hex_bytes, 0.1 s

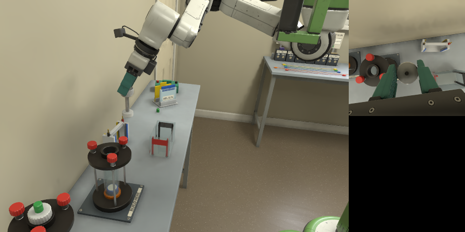R -131 296 739, -45 89 6, 12 0 99, 41. Base. Camera 619, 2 46 89, 100 -5 0

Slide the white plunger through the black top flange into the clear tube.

8206DA8137F47FF80CA0A800800800
